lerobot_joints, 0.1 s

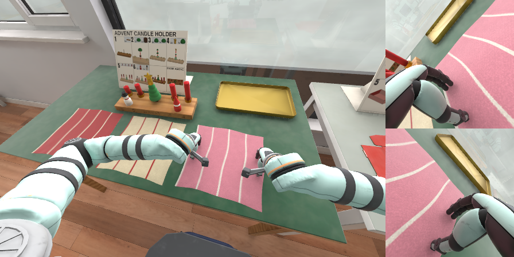R joints 64 52 -66 130 64 -112 126, 457 -119 15, 0 0 -100, 100 -4 0, 52, tips 13 7 105, 18 72 106, 3 72 105. L joints 55 48 -55 128 61 -111 111, 468 113 16, 0 0 -100, -100 5 0, 52, tips 13 -7 105, 18 -71 105, 3 -72 105. Torso joints 158. Base. Head 15 38. Camera 200 22 503, 59 21 -78, 25 -97 -6
{"right_j1.pos": 64.0, "right_j2.pos": 52.3, "right_j3.pos": -66.4, "right_j4.pos": 129.9, "right_j5.pos": 64.3, "right_j6.pos": -111.9, "right_j7.pos": 126.0, "right_grip.pos": 65, "right_thumb_x.pos": 12.7, "right_thumb_y.pos": 6.9, "right_thumb_z.pos": 104.9, "right_index_x.pos": 17.7, "right_index_y.pos": 71.6, "right_index_z.pos": 105.5, "right_middle_x.pos": 3.4, "right_middle_y.pos": 72.1, "right_middle_z.pos": 105.2, "left_j1.pos": 55.3, "left_j2.pos": 48.2, "left_j3.pos": -55.4, "left_j4.pos": 127.7, "left_j5.pos": 61.3, "left_j6.pos": -110.8, "left_j7.pos": 111.4, "left_grip.pos": 64, "left_thumb_x.pos": 12.8, "left_thumb_y.pos": -7.2, "left_thumb_z.pos": 104.7, "left_index_x.pos": 17.8, "left_index_y.pos": -71.4, "left_index_z.pos": 105.3, "left_middle_x.pos": 3.3, "left_middle_y.pos": -72.0, "left_middle_z.pos": 105.3, "t1.pos": 157.7, "forward.pos": 0.0, "left.pos": 0.0, "turn_left.pos": 0.0, "pan.pos": 15.1, "tilt.pos": 37.9}

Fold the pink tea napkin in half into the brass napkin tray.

{"right_j1.pos": 63.6, "right_j2.pos": 52.0, "right_j3.pos": -66.6, "right_j4.pos": 129.6, "right_j5.pos": 63.4, "right_j6.pos": -111.4, "right_j7.pos": 125.8, "right_grip.pos": 65, "right_thumb_x.pos": 12.8, "right_thumb_y.pos": 6.5, "right_thumb_z.pos": 104.9, "right_index_x.pos": 17.8, "right_index_y.pos": 71.5, "right_index_z.pos": 105.7, "right_middle_x.pos": 3.3, "right_middle_y.pos": 72.3, "right_middle_z.pos": 105.2, "left_j1.pos": 54.9, "left_j2.pos": 48.2, "left_j3.pos": -55.6, "left_j4.pos": 127.4, "left_j5.pos": 60.4, "left_j6.pos": -110.1, "left_j7.pos": 111.0, "left_grip.pos": 65, "left_thumb_x.pos": 12.5, "left_thumb_y.pos": -6.8, "left_thumb_z.pos": 104.6, "left_index_x.pos": 17.8, "left_index_y.pos": -71.9, "left_index_z.pos": 105.2, "left_middle_x.pos": 3.7, "left_middle_y.pos": -72.0, "left_middle_z.pos": 105.3, "t1.pos": 157.7, "forward.pos": 0.0, "left.pos": -0.1, "turn_left.pos": 0.0, "pan.pos": 15.2, "tilt.pos": 37.9}
